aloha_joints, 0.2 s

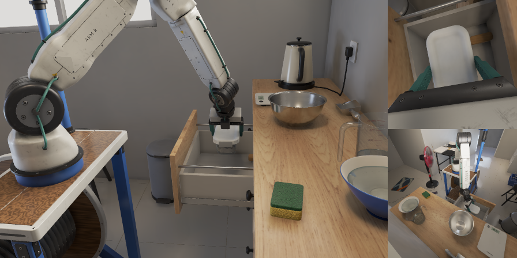R joints -38 42 109 69 25 -116, 680 425 181, 0 49 -87, 100 0 0, 97. Camera 765 -697 663, -17 91 -38, 98 17 -5
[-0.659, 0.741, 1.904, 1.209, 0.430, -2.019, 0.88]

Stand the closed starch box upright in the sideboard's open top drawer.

[-0.660, 0.836, 1.881, 1.368, 0.408, -2.190, 0.76]
